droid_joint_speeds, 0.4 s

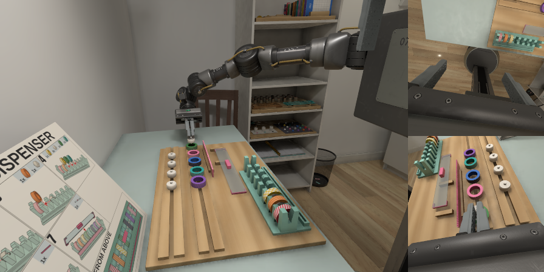R joints 88 40 -130 41 -22 82 -140, 623 -387 77, -6 82 -57, 100 7 0, 5. L joints 157 25 -117 123 -60 53 -173, 365 174 391, 0 0 -100, 0 -100 0, 110. Torso joints 704. Camera 607 422 389, -4 -93 -37, -100 6 -4

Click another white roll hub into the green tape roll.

[-0.10, -0.04, 0.03, -0.07, 0.06, -0.01, 0.01, 1.00, 0.00, 0.00, 0.00, 0.00, 0.00, 0.00, 0.00, 0.00, 0.000]
